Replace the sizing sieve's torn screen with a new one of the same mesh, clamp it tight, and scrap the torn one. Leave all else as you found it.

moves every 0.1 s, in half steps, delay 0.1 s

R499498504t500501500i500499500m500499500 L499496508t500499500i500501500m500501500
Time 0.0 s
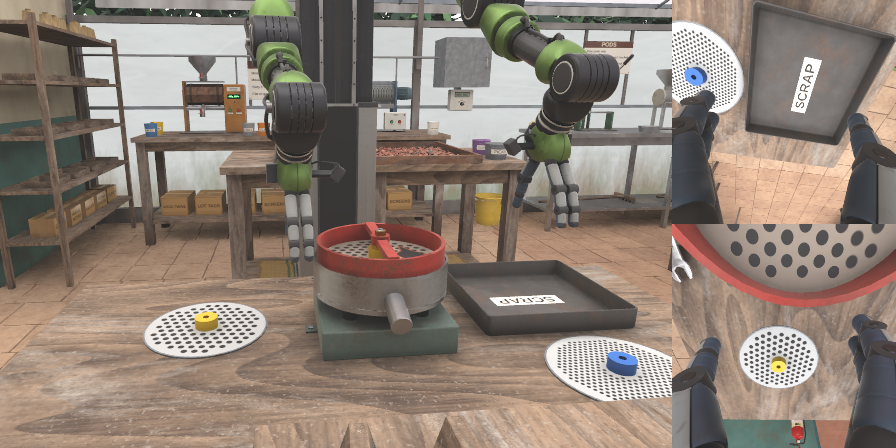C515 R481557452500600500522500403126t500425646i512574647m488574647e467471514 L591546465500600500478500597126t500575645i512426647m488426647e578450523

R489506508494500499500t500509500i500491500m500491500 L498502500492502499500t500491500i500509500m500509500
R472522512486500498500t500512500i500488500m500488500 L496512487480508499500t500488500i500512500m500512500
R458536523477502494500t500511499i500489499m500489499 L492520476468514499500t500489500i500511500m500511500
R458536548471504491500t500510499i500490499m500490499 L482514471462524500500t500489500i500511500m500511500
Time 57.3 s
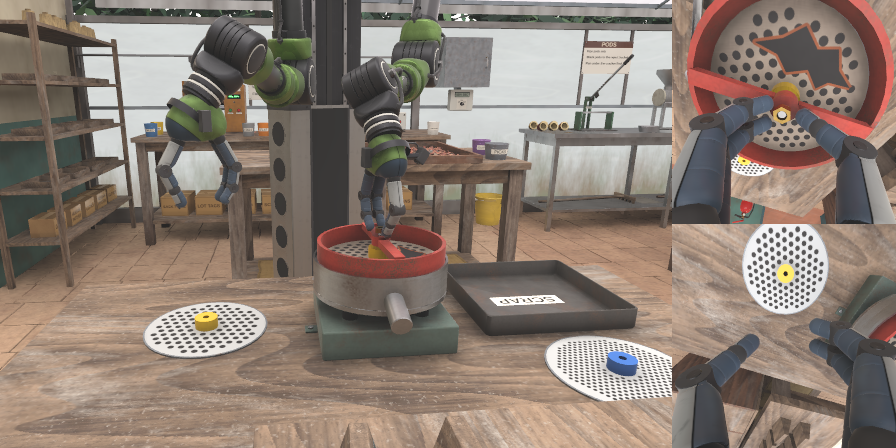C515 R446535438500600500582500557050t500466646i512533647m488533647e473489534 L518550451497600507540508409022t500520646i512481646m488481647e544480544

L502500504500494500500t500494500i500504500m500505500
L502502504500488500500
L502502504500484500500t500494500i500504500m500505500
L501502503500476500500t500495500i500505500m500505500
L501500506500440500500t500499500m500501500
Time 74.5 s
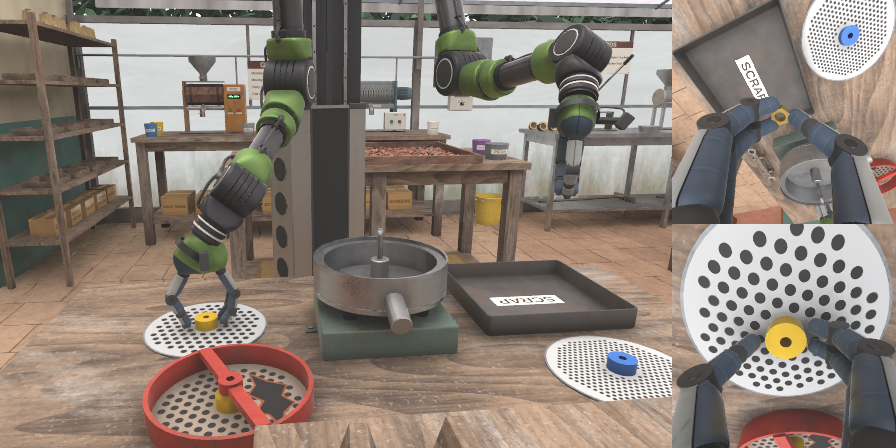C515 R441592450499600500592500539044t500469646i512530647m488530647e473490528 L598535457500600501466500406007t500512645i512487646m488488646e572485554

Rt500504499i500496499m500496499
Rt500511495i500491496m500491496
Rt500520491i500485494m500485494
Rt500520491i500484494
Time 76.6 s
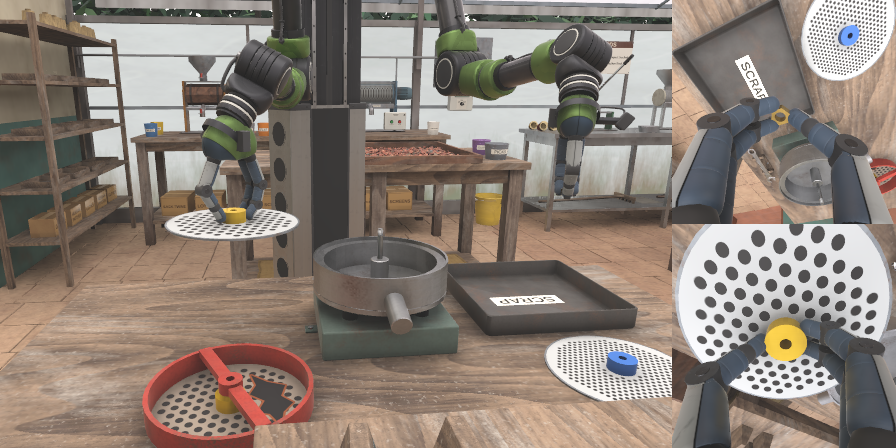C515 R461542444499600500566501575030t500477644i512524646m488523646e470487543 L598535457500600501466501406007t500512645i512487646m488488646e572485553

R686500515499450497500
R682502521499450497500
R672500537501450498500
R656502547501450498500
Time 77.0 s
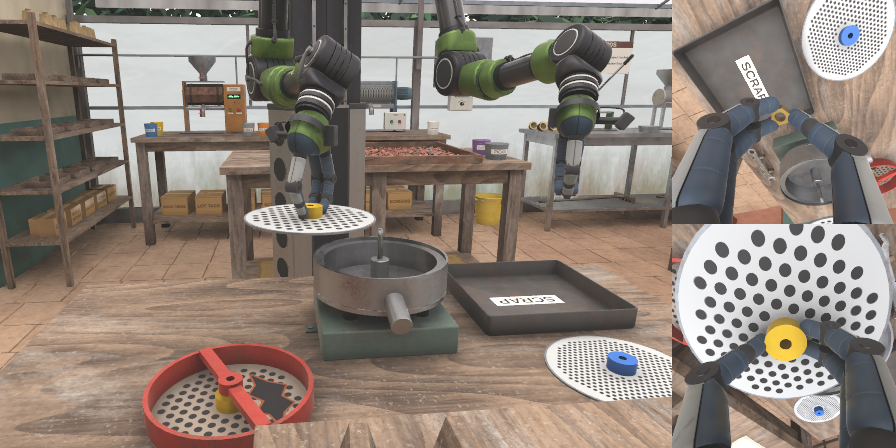C515 R492541445498600500540501592030t500477644i512524646m488523646e460488538 L598535457500600501466500406007t500512645i512487646m488488646e572485554

R624514541501458498500
R591526526501466496500
R553526511
R525514502499490497500
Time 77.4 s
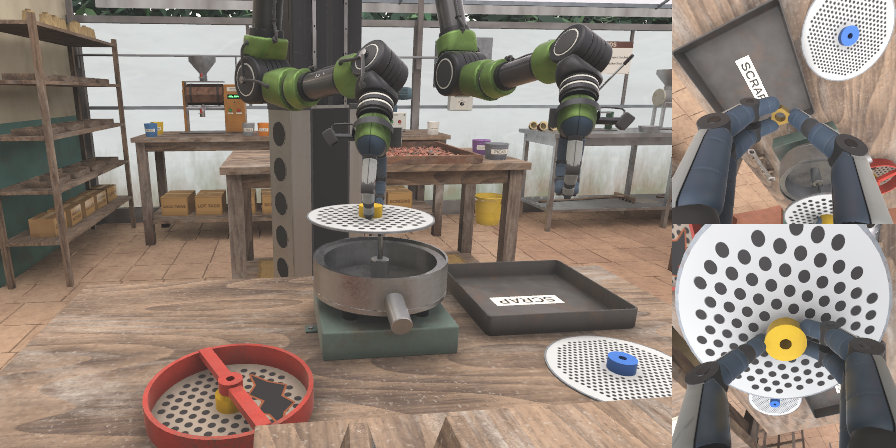C515 R515543451498600500515500599029t500477644i512524646m488523646e458489531 L598535457500600501466500406007t500512645i512487646m488488646e572485554

R506504502
hold
R501500503501500498500
R501498503
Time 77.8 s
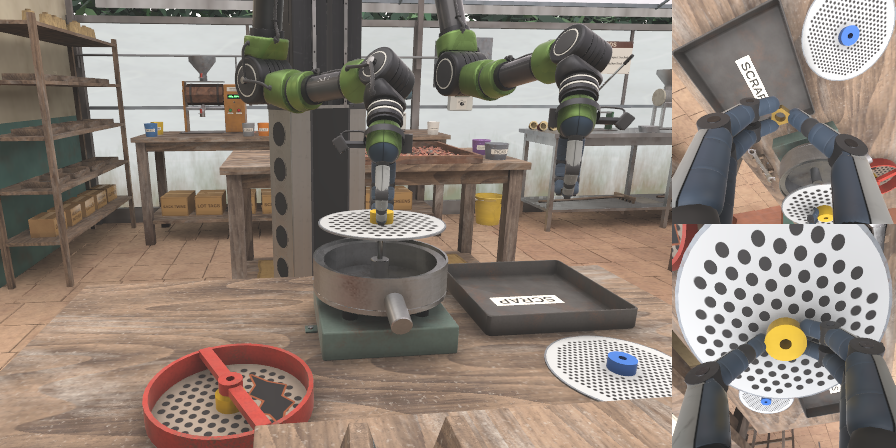C515 R518545451499600500510500599029t500477644i512524646m488523646e459489530 L598535457500600501466500406007t500512645i512487646m488488646e572485554

hold
R499498502
R497502501502500501500
R494506501
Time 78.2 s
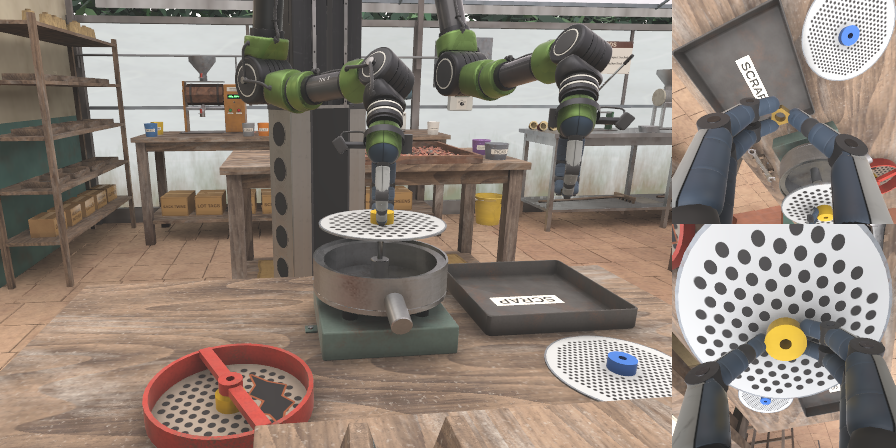C515 R518545451500600500510500599029t500477644i512524646m488523646e459489530 L598535457500600501466500406007t500512645i512487646m488488646e572485554

R496508502504500501500
R499508502
R499510502
R499512502
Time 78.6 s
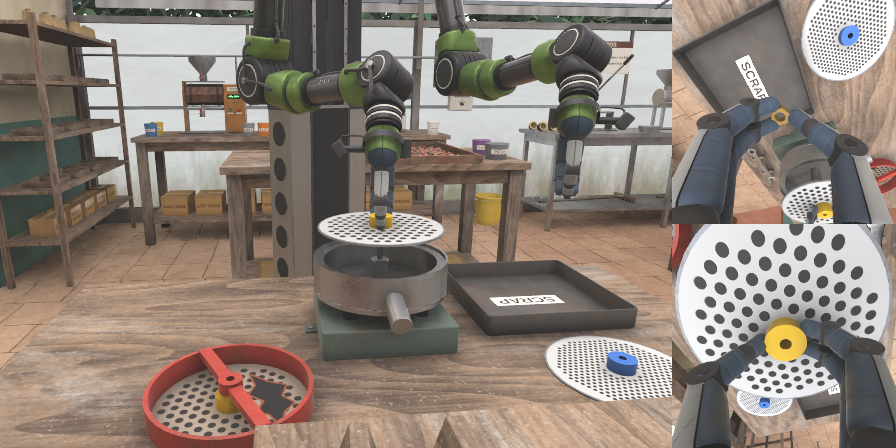C515 R518547451500600503510498599029t500477644i512524646m488523646e459489530 L598535457500600501466500406007t500512645i512487646m488488646e572485554

R499510502
hold
hold
hold
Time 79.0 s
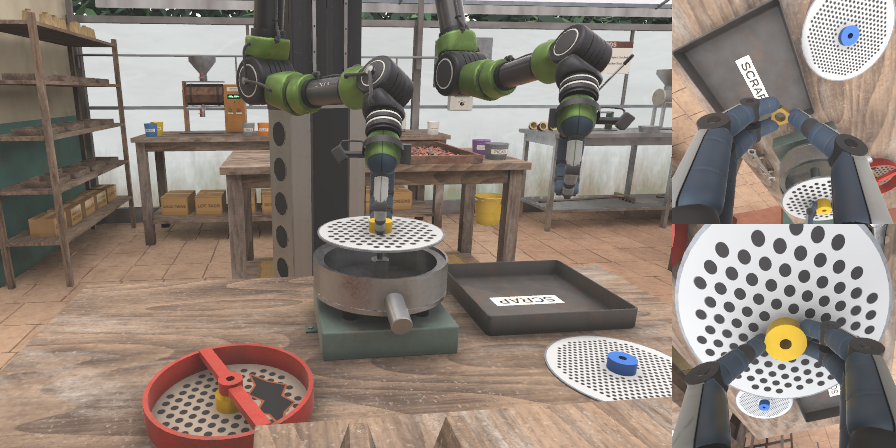C515 R518549451500600503511497599029t500477644i512524646m488523646e460489529 L598535457500600501466500406007t500512645i512487646m488488646e572485554

R501516503t500520493m500482494
R501534503
R499550502
R499552502
R499544502
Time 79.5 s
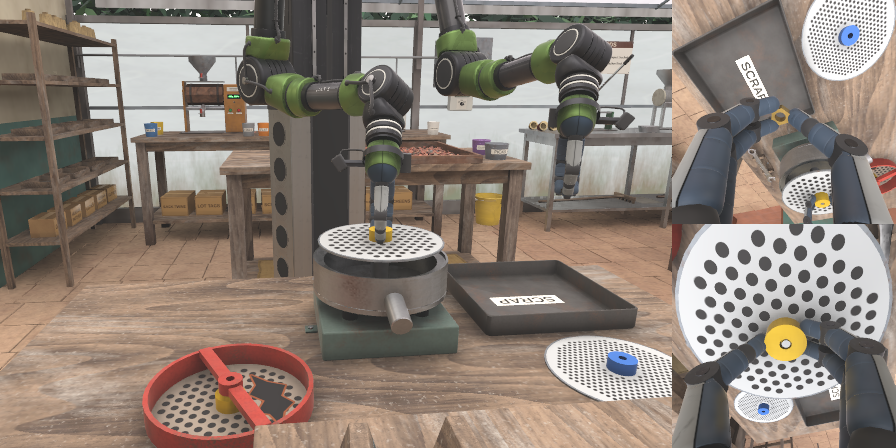C515 R518554451500600503510497599030t500477644i512524646m488523646e460489529 L598535457500600501466500406007t500512645i512487646m488488646e572485554

R499532502
R498516503
hold
hold
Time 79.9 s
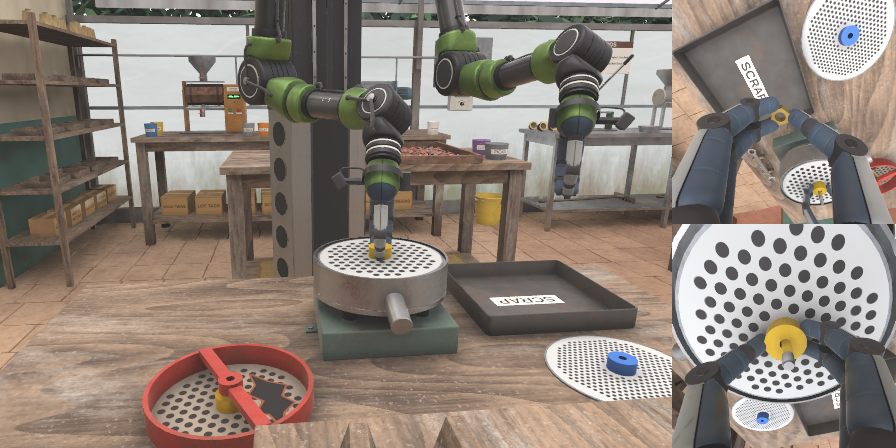C515 R518560451500600503510497599029t500477644i512524646m488523646e461489529 L598535457500600501466500406007t500512645i512487646m488488646e572485554

hold
R501498503t500510497i500491497m500491497
R501496503t500501500i500499500m500499500
Rt500499500i500501500m500501500
R499492502t500498500i500502500m500503500
R499482502t500497500i500503500m500504500
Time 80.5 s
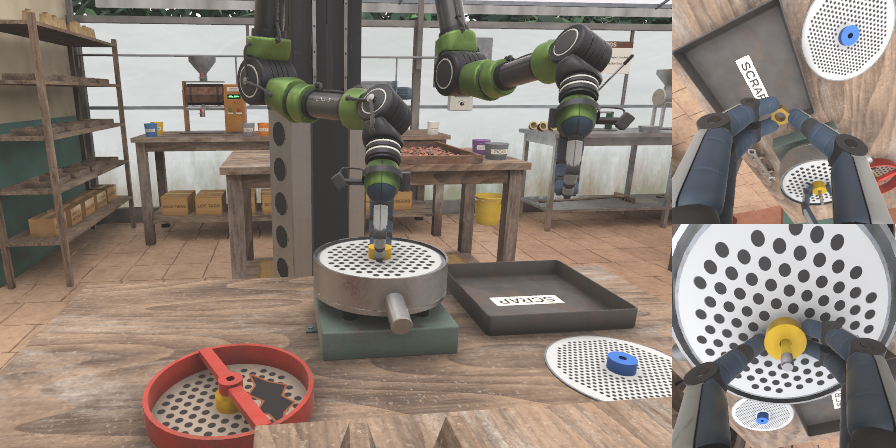C515 R518560451500600502510498599034t500475645i512526647m488525647e460489529 L598535457500600501466500406007t500512645i512487646m488488646e572485554

R499466502t500497500i500503500
R499450502
R497436498499502502500t500498500i500502500m500502500
R480424480497508501500t500498501m500501500
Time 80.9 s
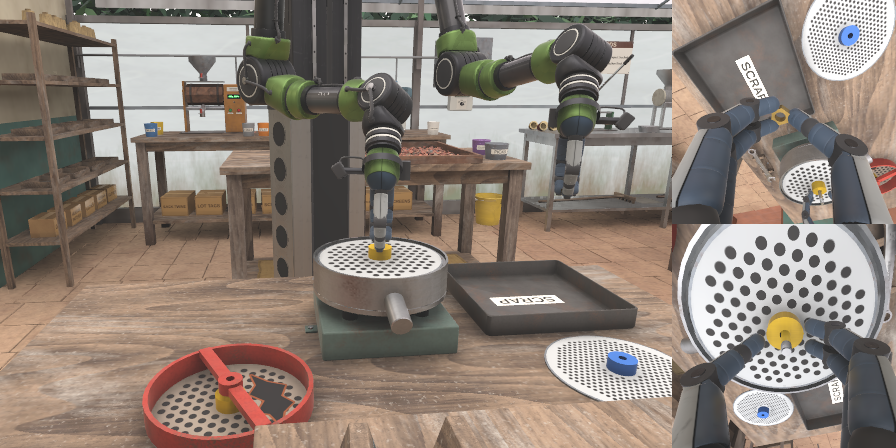C515 R518554451500600503511498599040t500472645i512528647m488528647e460489529 L598535457500600501466500406007t500512645i512487646m488488646e572485554

R459418456497514501500
R433436427500520500500
R414460405500522500500t500499500
R402482390500524500500
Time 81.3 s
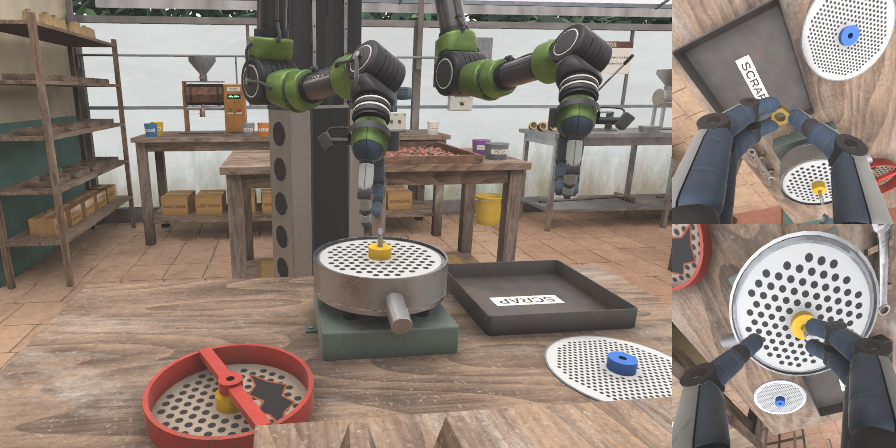C515 R510542443500600502519498598042t500470646i512529647m488529647e462489529 L598535457500600500466500406007t500512645i512487646m488488646e572485554

R398494385497524501500
R395498386499522502500
R394500385499522502500
R394498385497522501500
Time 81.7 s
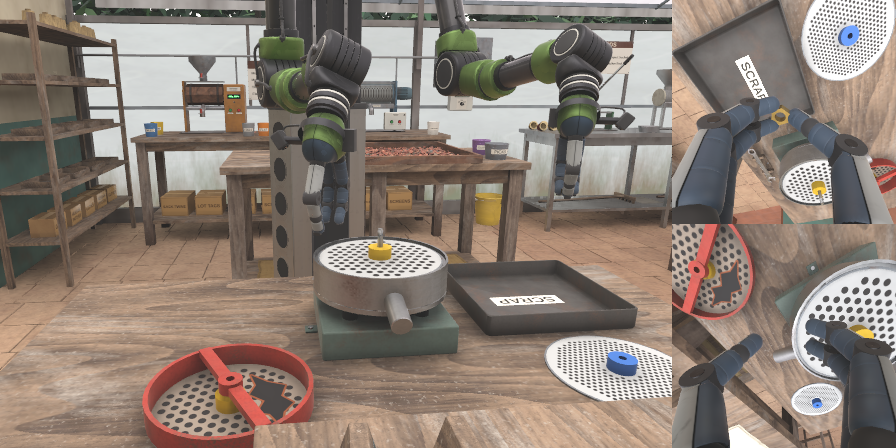C515 R493541424501600502532498595043t500469646i512529647m488529647e469491522 L598535457500600500466500406007t500512645i512487646m488488646e572485554

R395500386497524501500
R397510387496524502500
R402526390498524503500
R418564410498524503500
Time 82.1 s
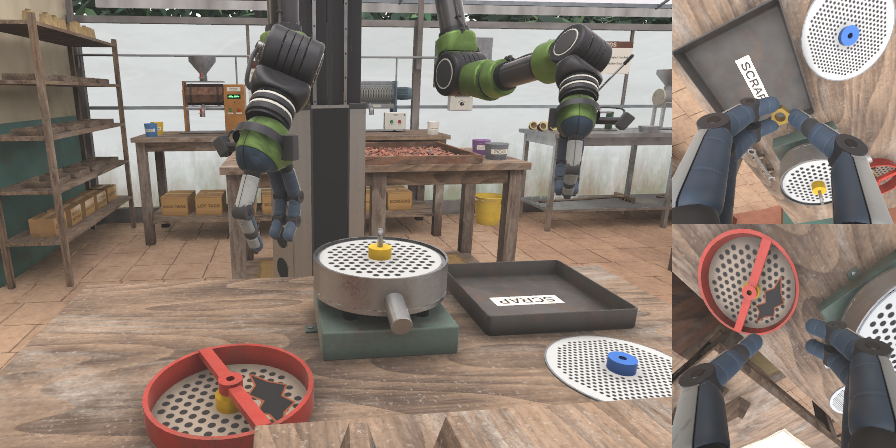C515 R475542404501600501545499589043t500469646i512529647m488529647e473490507 L598535457500600500466500406007t500512645i512487646m488488646e572485554

R439598433499522502500
R465628463497520501500
R485634483497516501500
R498620499497512501500
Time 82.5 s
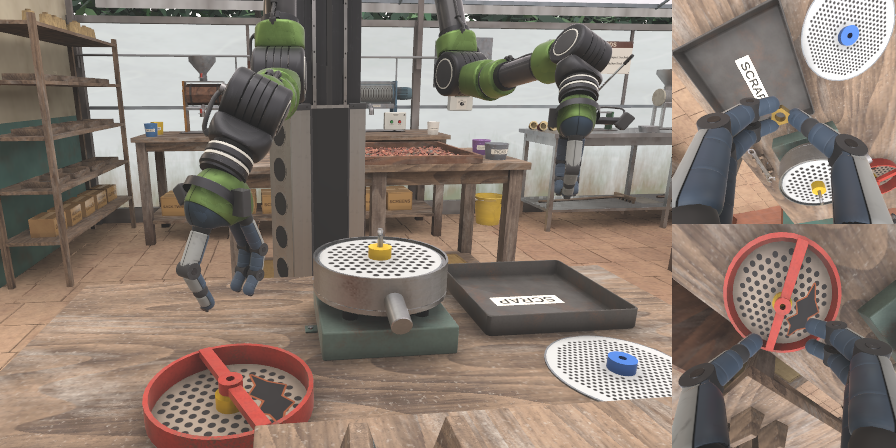C515 R464559392500600501556499583043t500469646i512529647m488529647e472487493 L598535457500600501466500406007t500512645i512487646m488488646e572485554

R502592504497508501500
R503554507
R501524506
hold
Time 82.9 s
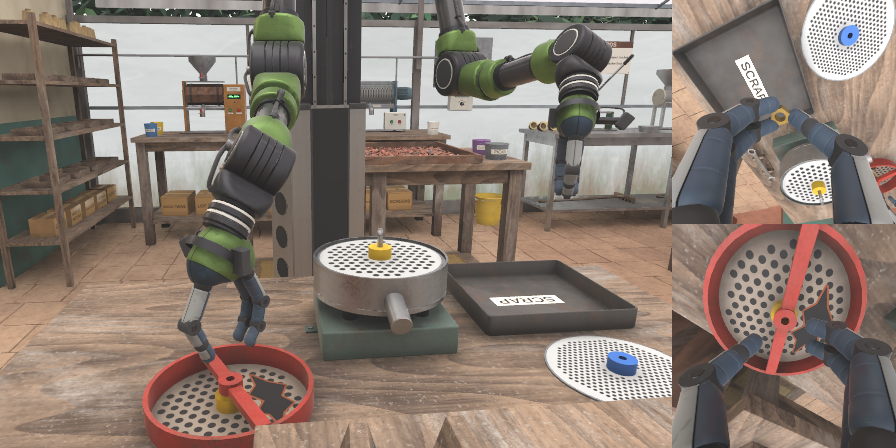C515 R464574392500600500560500580043t500469646i512529647m488529647e472485487 L598535457500600501466500406007t500512645i512487646m488488646e572485554

hold
R501498503
R501500503500502500500t500501500i500499500m500499500
R501506503500514500500
R499514502500528500500
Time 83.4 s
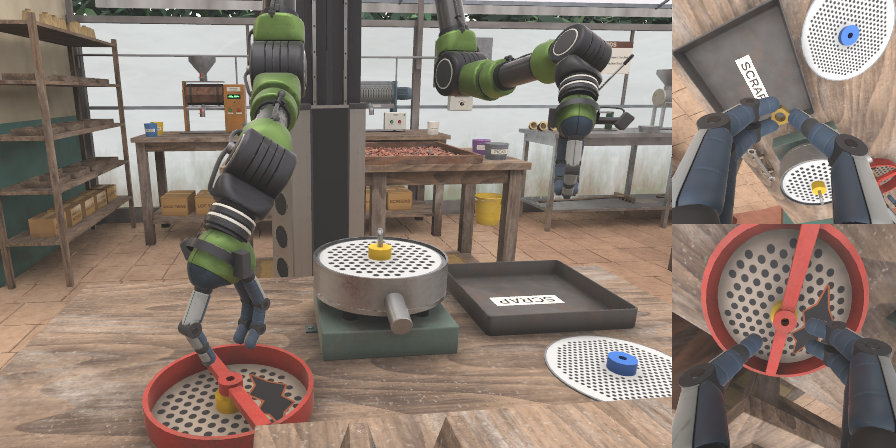C515 R464574392500600500561500579042t500470646i512529647m488529647e472485486 L598535457500600501466500406007t500512645i512487646m488488646e572485554

R499518502500540500500t500501500
R499522502499542502500
R501528503499540502500
R499538504500534500500
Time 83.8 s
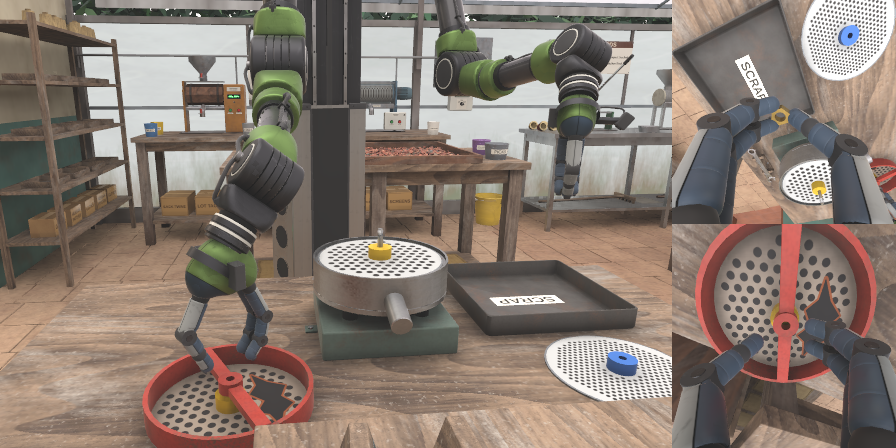C515 R464578392500600500577500564041t500471646i512529647m488528647e473483482 L598535457500600501466500406007t500512645i512487646m488488646e572485554

R499546504500522500500
R499546502
R501532503
R501514503
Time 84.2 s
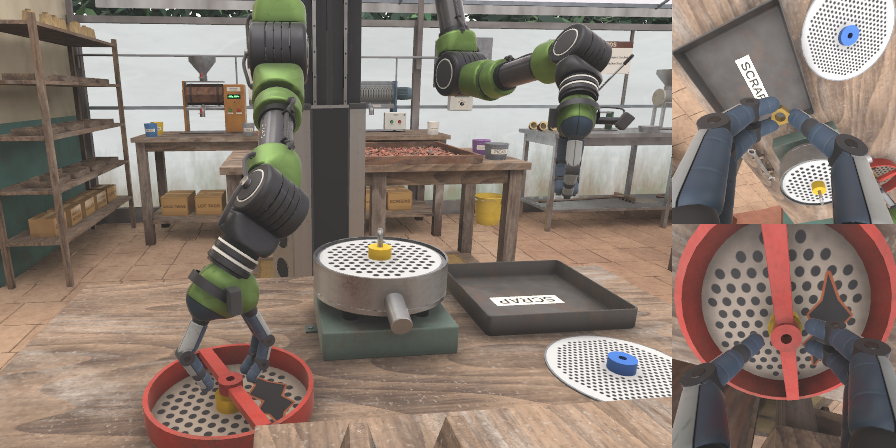C515 R464586392500600500584500554041t500471646i512529647m488528647e474479472 L598535457500600501466500406007t500512645i512487646m488488646e572485554

R501502506500500500500
R499498504
hold
hold
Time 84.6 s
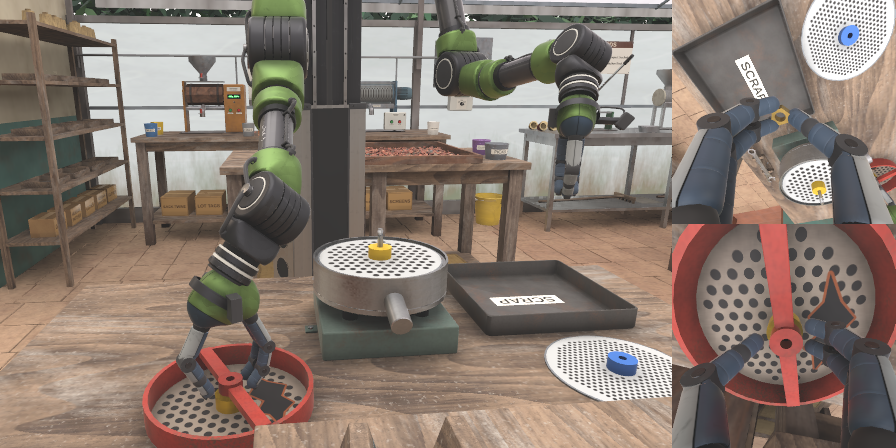C515 R464587392500600500584500554041t500471646i512529647m488528647e474477470 L598535457500600501466500406007t500512645i512487646m488488646e572485554

hold
hold
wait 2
R499494504
hold
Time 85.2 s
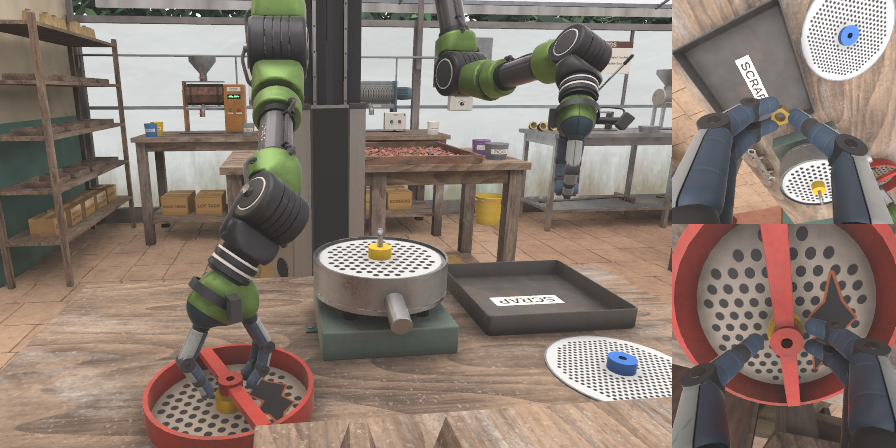C515 R464587392500600500584500554041t500471646i512529647m488528647e474477469 L598535457500600501466500406007t500512645i512487646m488488646e572485554

hold
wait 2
R502500504t500509500i500491500m500491500
R502502504t500512500i500487500m500488500
Rt500512500i500488500m500488500
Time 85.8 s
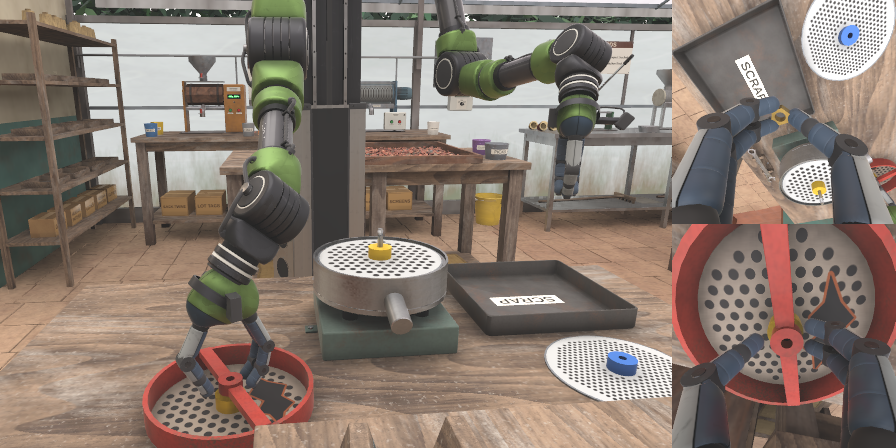C515 R464587392500600500584500554037t500473646i512527647m488527647e474477470 L598535457500600501466500406007t500512645i512487646m488488646e572485554

Rt500506498i500495498m500495498
Rt500513494i500491496m500490496
Rt500521490i500485493m500485493
R501498503t500521490i500485494m500484494
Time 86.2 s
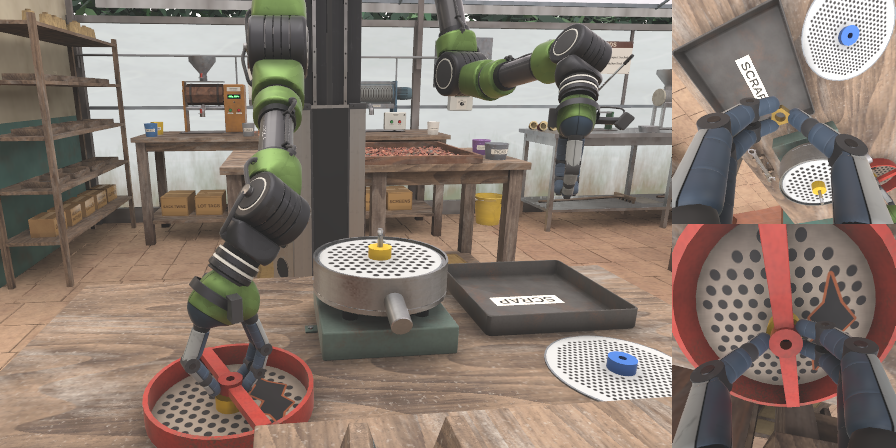C515 R464588392500600500584500554023t500479645i512520647m488520647e474477469 L598535457500600501466500406007t500512645i512487646m488488646e572485554

Rt500521491i500483494m500482494
hold
R501492503
R499472502
R499444502
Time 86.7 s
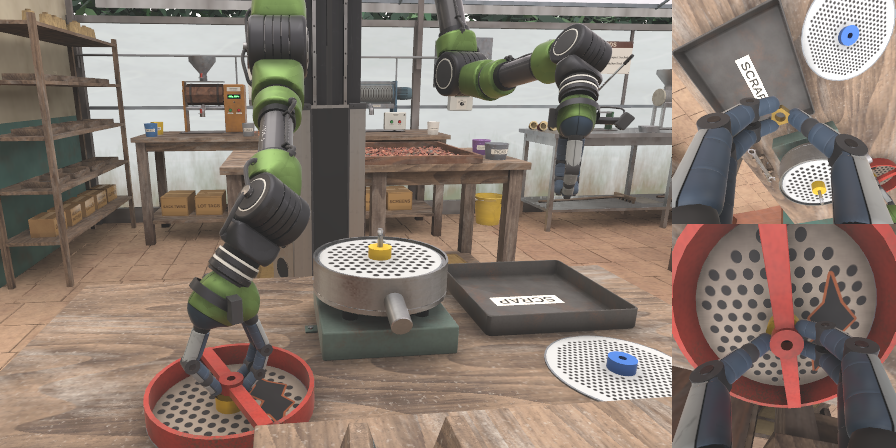C515 R464588392500600500584500554022t500481645i512519646m488520646e474477469 L598535457500600501466500406007t500512645i512487646m488488646e572485554

R499404502
R501370503
R503342507t500518493i500485495m500483494
R508330510t500520492i500483494m500481493
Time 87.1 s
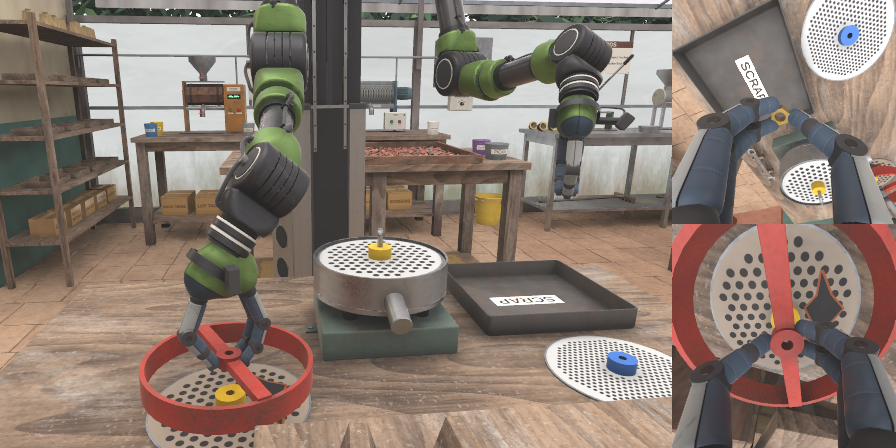C515 R464575392500600500584500554022t500481644i512519646m488520647e474483481 L598535457500600501466501406007t500512645i512487646m488488646e572485554

R523334527
R541348546
R568380576
R587412598
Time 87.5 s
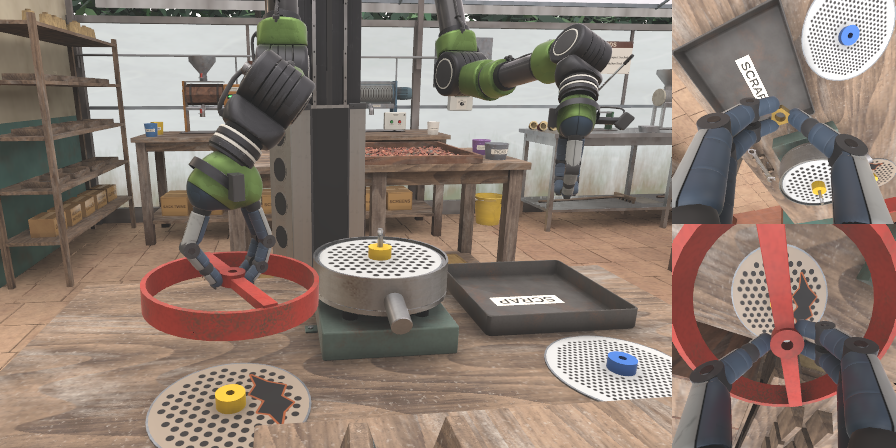C515 R467548396500600500584500554022t500481645i512519646m488520647e474487492 L598535457500600501466501406007t500512645i512487646m488488646e572485554

R602448617
R608474624
R610490627
R613496627
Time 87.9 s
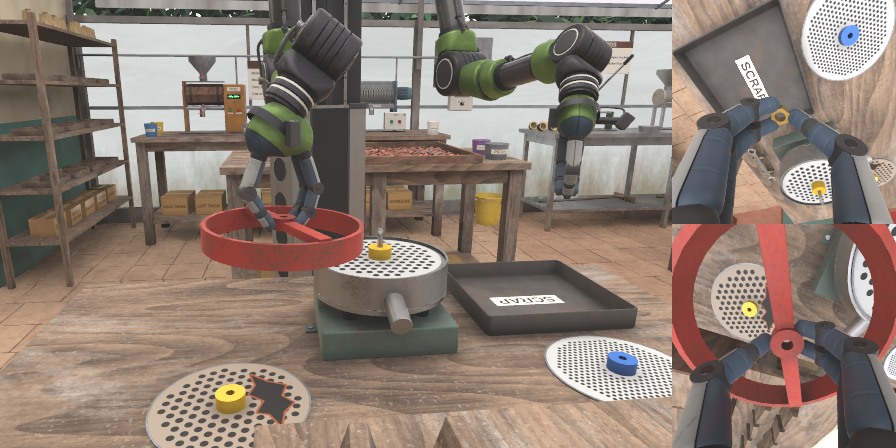C515 R483537413500600500584501554022t500481645i512519646m488520647e474490506 L598535457500600501466501406007t500512645i512487646m488488646e572485554

R613496627
R613498627501502498500
R610502625
R602510617
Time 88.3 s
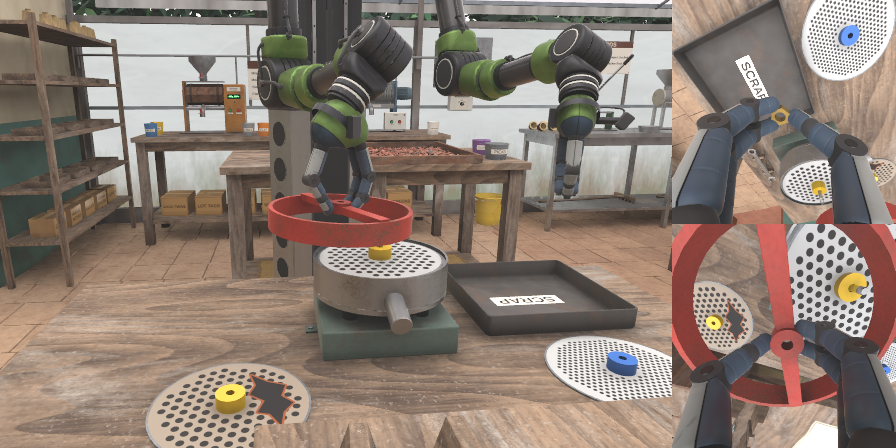C515 R503537435499600500584501554022t500481645i512519646m488520647e472491517 L598535457500600501466501406007t500512645i512487646m488488646e572485554

R576534588
R546552554
R520548525
hold
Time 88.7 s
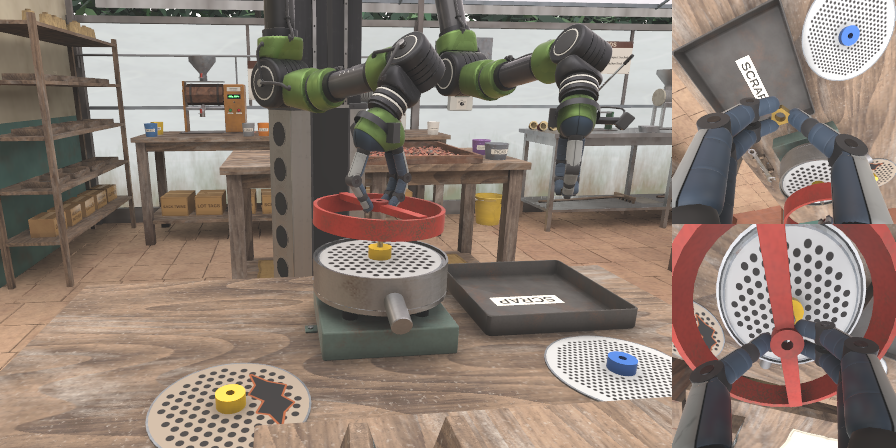C515 R517541451500600500584500554022t500481645i512519646m488520647e469491520 L598535457500600501466500406007t500512645i512487646m488488646e572485554

hold
hold
hold
R499502502502500497500
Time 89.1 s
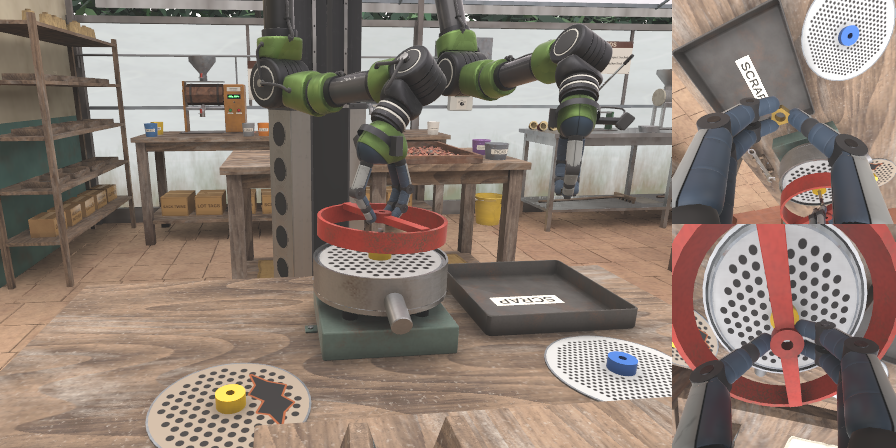C515 R518545452500600500584500554022t500481645i512519646m488520647e469491520 L598535457500600501466500406007t500512645i512487646m488488646e572485554

R499508502502500494500
R496512502502500494500
R497512501
R497512501
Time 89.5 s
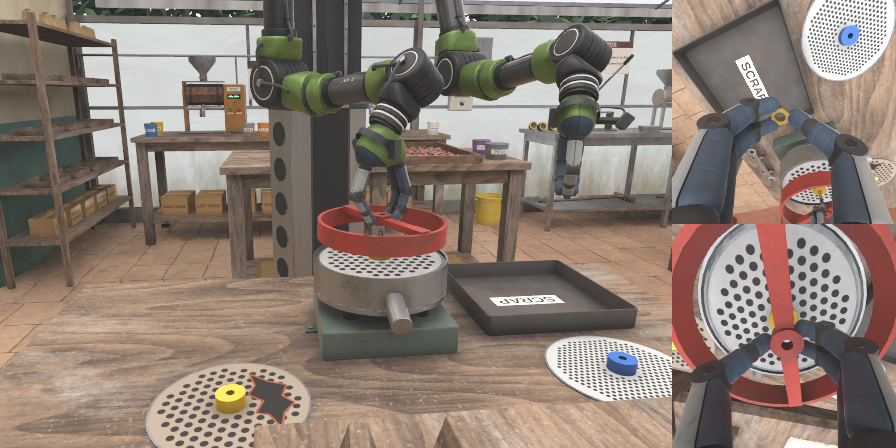C515 R518547452502600501584497554022t500481645i512519646m488520647e468491520 L598535457500600501466500406007t500512645i512487646m488488646e572485554

R499512502
R501508503
hold
Rm500480492
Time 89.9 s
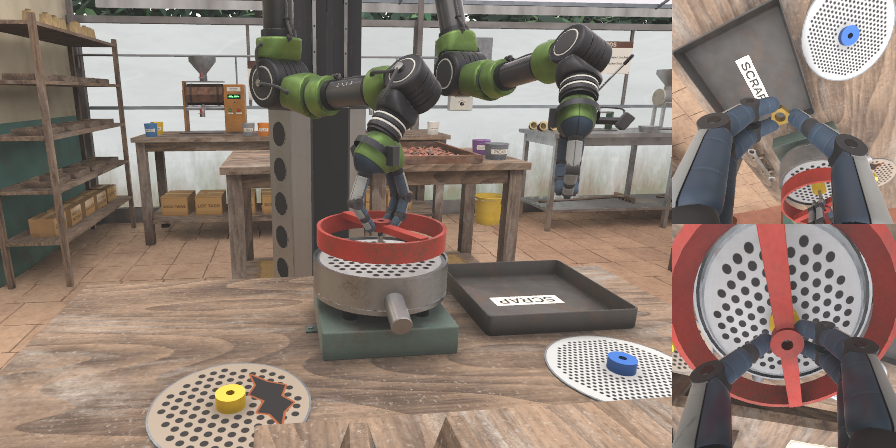C515 R517549452503600501584497554022t500481645i512519646m488520647e468491520 L598535457500600501466500406007t500512645i512487646m488488646e572485554

hold
hold
R499512502
R499528502
R499534502
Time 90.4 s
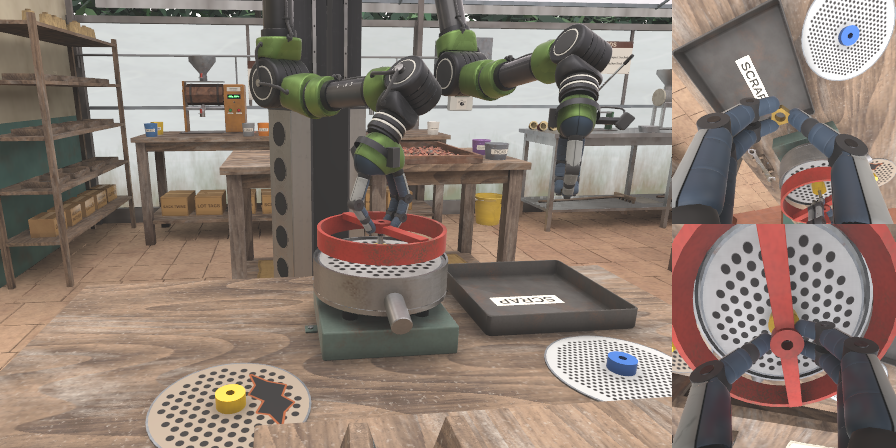C515 R518550452503600501584497554022t500481645i512519646m488520647e468491520 L598535457500600501466500406007t500512645i512487646m488488646e572485554

R499526502
R499514502
hold
hold
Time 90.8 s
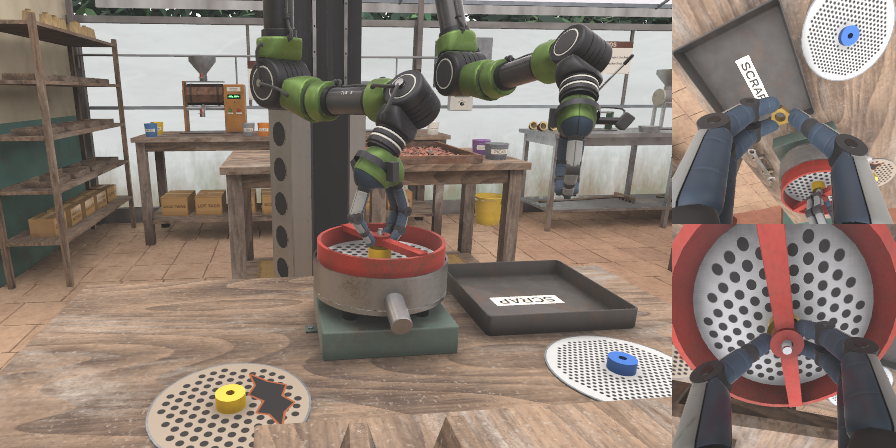C515 R517555452503600501584497554022t500481645i512519646m488520647e469491520 L598535457500600501466500406007t500512645i512487646m488488646e572485554

hold
R501500503t500510496i500491497m500490496
R501498503t500499500i500500501m500499500
Rt500499500i500502500m500501500
R499492502t500498500i500503500m500503500
R499468502t500497500i500504500m500504500
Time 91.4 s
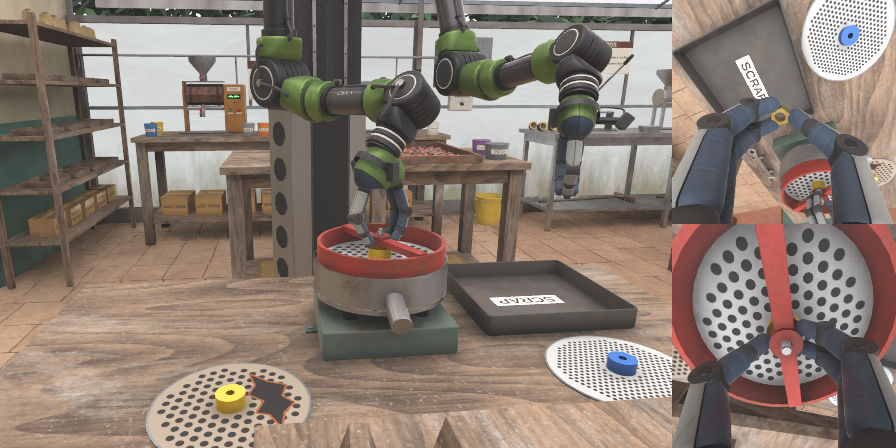C515 R518555452503600501584497554025t500478645i512520647m488521647e469491520 L598535457500600501466500406007t500512645i512487646m488488646e572485554

R496438502t500492500i500508500m500508500 L496498502
R489404502500502500500t500489501i500511500m500510500 L476498501500504500500
R472388503500504500500 L451498499500508500500
R430410502499508502500 L412498495501516498500
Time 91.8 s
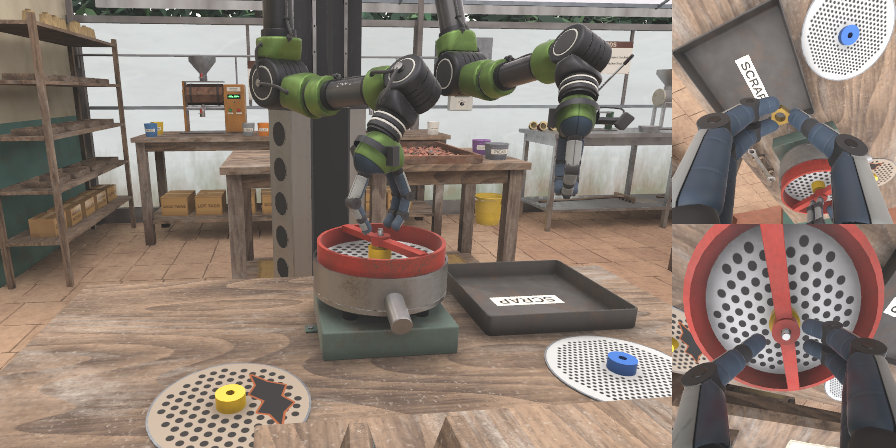C515 R517547452503600501585497553040t500471645i512528647m488528647e468491521 L597535457500600501466500406007t500512645i512487646m488488646e571485554

R385446501501510503500t500498500 L383498492501522498500
R351478500501510503500 L358498490503528499500
R340492500501510503500 L346498490503530499500
R338498499499510502500 L344498491504530498500
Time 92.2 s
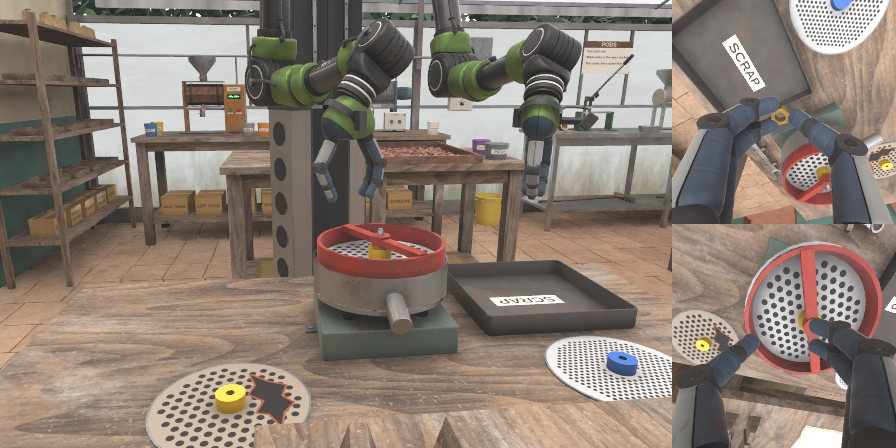C515 R501535451503600501587497549050t500466646i512533647m488533647e463490528 L580535456501600501455502411007t500512645i512487646m488488646e566486555

R340498500498510503500 L345498489504530498500
R340498500498510503500 L347498488503530499500i500507497m500505498
R340500500498508503500 L346498490503530499500t500494498i500506498
R340500500498508503500 L346498490503530499500
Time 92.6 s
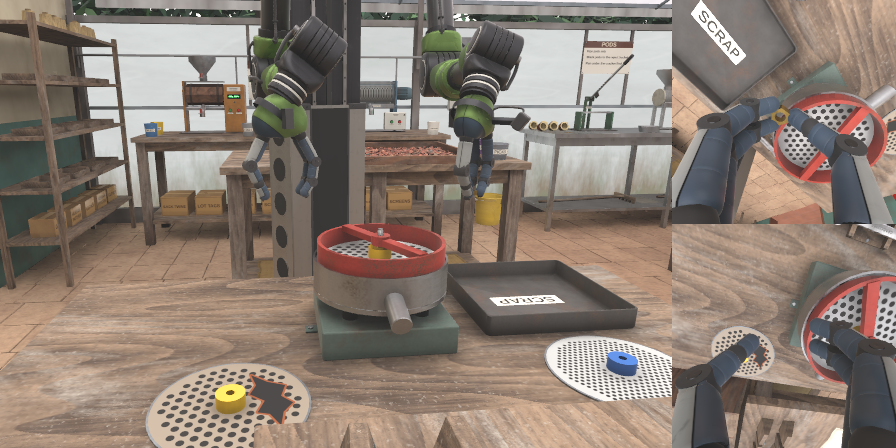C515 R474534451503600501590497544050t500466646i512533647m488533647e464488541 L553535454503600504440505420007t500512645i512487646m488488646e560485552

R340500500498510506500 L348504491503530499500
R347500500498510506500 L361522490501528498500t500493497i500506498
R359500500499508504500 L385546494501526498500t500492497i500507498m500506498
R387500500498506503500 L426564497500522500500t500491496i500508497m500507497
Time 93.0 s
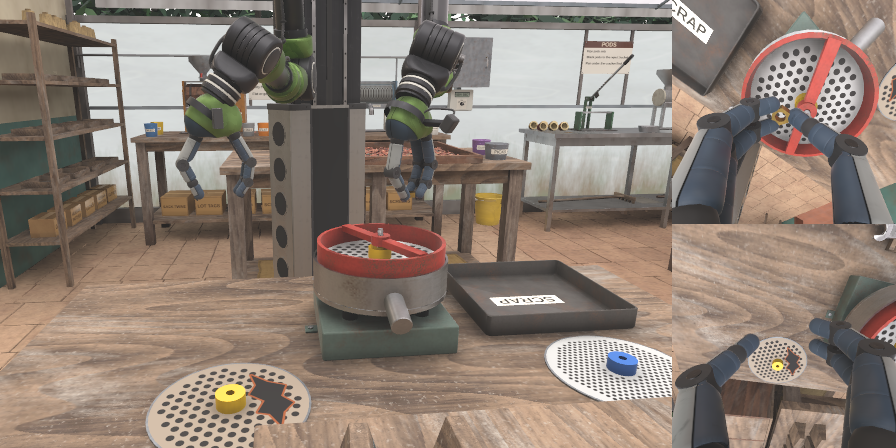C515 R447534451501600500592499539050t500466646i512533647m488533647e475487543 L527536452505600505427507432007t500512645i512487646m488489646e552483546

R418498501498504503500 L464566500500514500500
R456498502 L491548503500508500500
L502524504m500507498
Lt500494498i500506498m500504499
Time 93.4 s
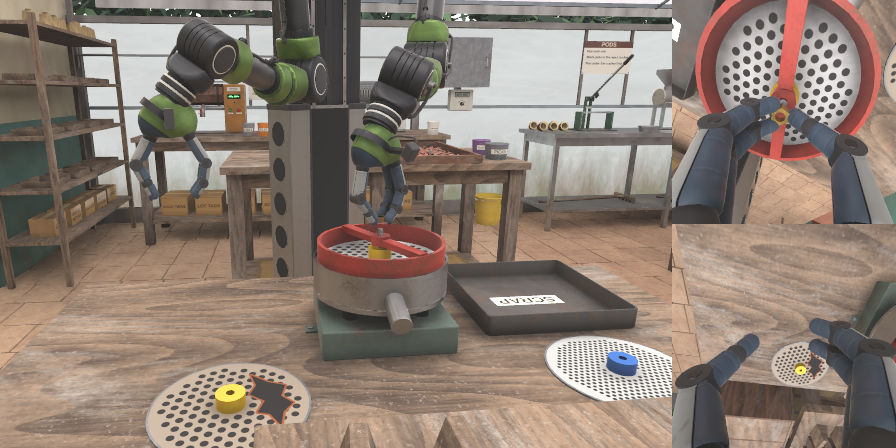C515 R431534451500600500593500536050t500466646i512533647m488533647e479488537 L517547451506600505420508440006t500512645i512487646m488489646e549481543

hold
L501498503m500505498
Lt500494498
hold
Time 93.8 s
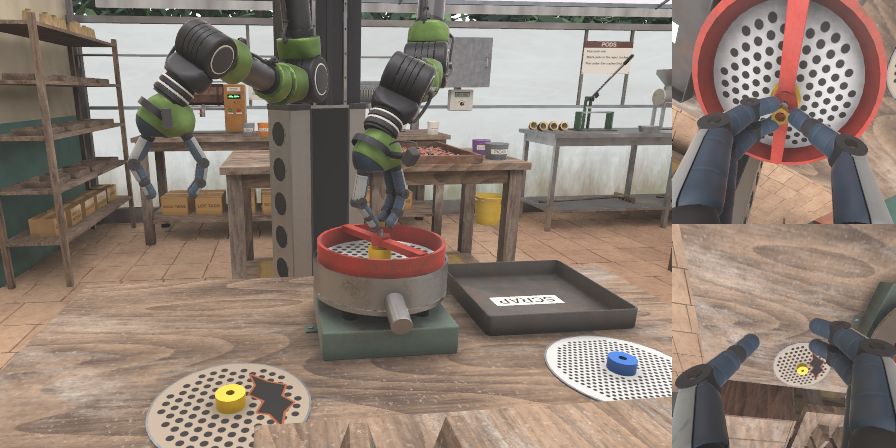C515 R430534451500600500593500536050t500466646i512533647m488533647e479488537 L518548452506600505420508441007t500512645i512487646m488488646e549480543

L501496503
R501500503
hold
R501500503
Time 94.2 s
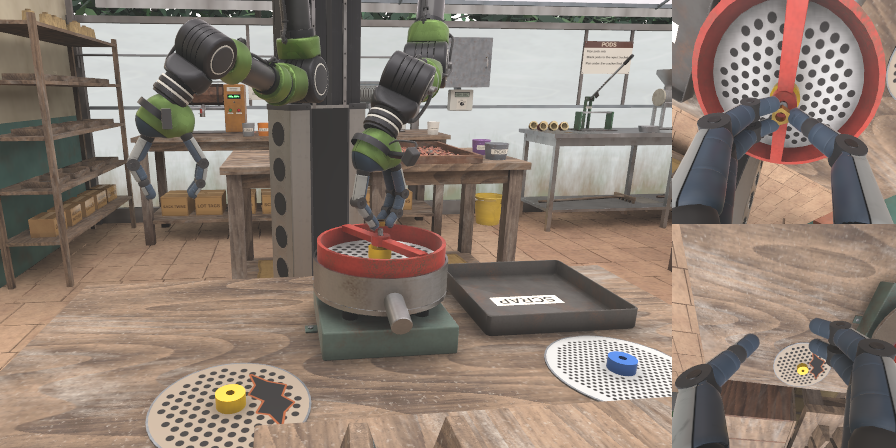C515 R430535451500600500593500536050t500466646i512533647m488533647e479488537 L517547452506600505420508441007t500512645i512487646m488489646e549481543

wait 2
L502502501496500502500
L502506501495500504500
L501510503
R501498503 L501510503
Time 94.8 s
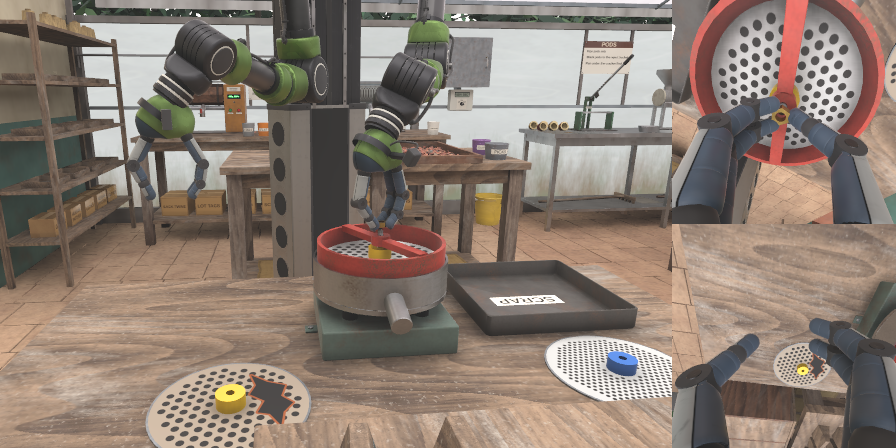C515 R430535451500600500593500536050t500466646i512533647m488533647e479488537 L518548451505600503420506440007t500512645i512487646m488489646e549481544

L499510504
L499510502
hold
L501504503
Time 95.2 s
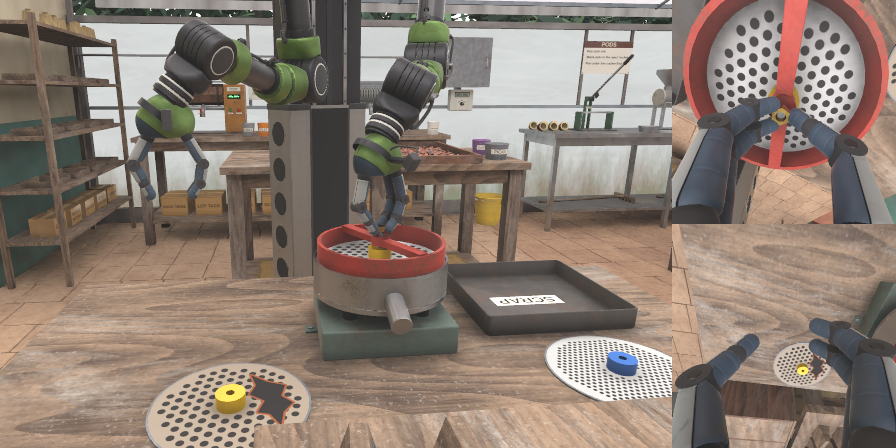C515 R430535451500600500593500536050t500466646i512533647m488533647e479488537 L517550451505600503420505440007t500512645i512488646m488489646e549481544

hold
hold
L501500503501546498500
L501500506502594497500
L501498506501630498500t500492497i500504499
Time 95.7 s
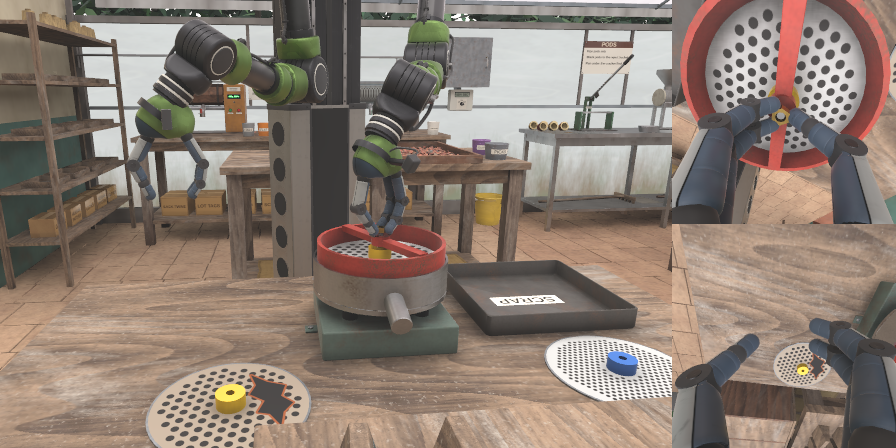C515 R430535451500600500593500536050t500466646i512533647m488533647e479488537 L517550452505600503417506445007t500512646i512488646m488489646e549481543

L500498507501640498500t500490496i500505499
L501498506500642500500t500489495i500505498m500505498
L503498507500644500500i500506497m500506498
L503498507500644500500
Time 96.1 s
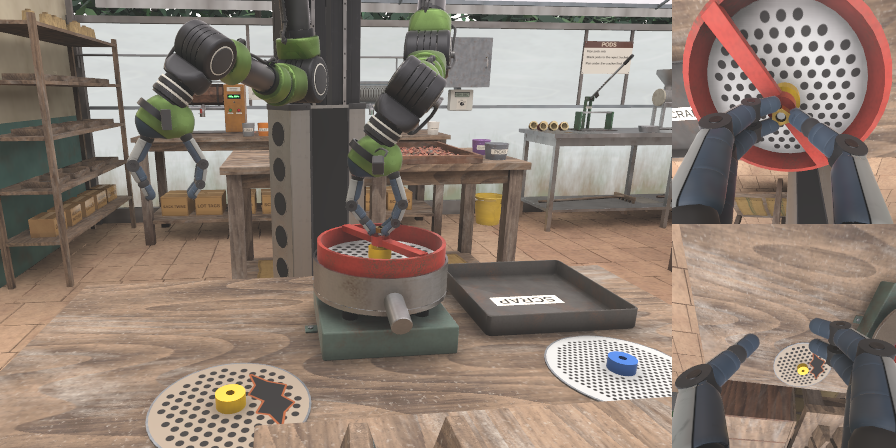C515 R430535451500600500593500536050t500466646i512533647m488533647e479488537 L517551452508600498402508519006t500512645i512488646m488489646e548475533

L504498505500644500500i500506498
L504498505503644499500
L505498503503644499500
L505498503501644498500
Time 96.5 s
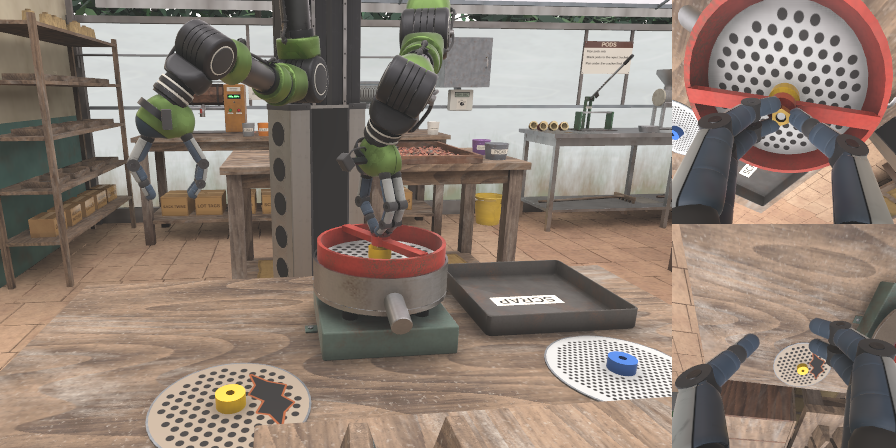C515 R430535451500600500593500536050t500466646i512533647m488533647e479488537 L518551453503600492450508586007t500513645i512488646m488489646e544465521

L505498503500644500500
L506498502499644497500
L504498501499644497500
L504498501499644497500
